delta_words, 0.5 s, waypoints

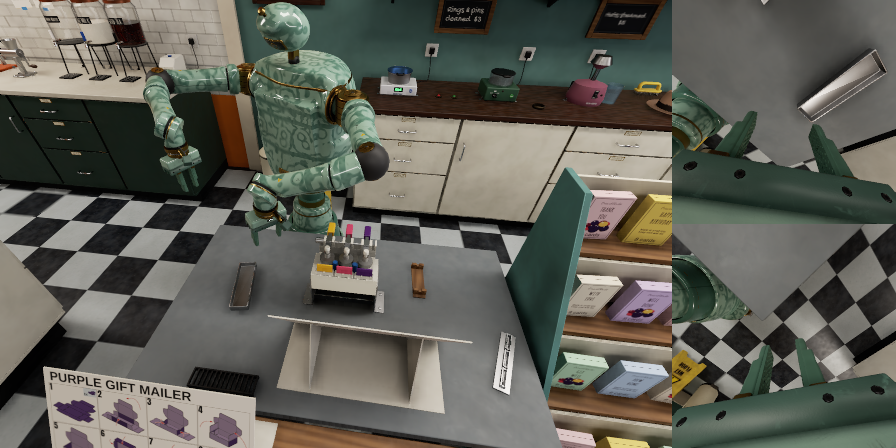R -496 623 917, 1 100 1, -61 1 -80, 30. L -211 695 738, -12 98 15, -82 -1 -58, 67. Base. Camera 858, 0 66 76, 100 -1 0

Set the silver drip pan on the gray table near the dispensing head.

R up 1 tipaway 0 L left 30 down 27 away 1 tipaway 2 ccw 45 tipleft 3 open 12 B500500500
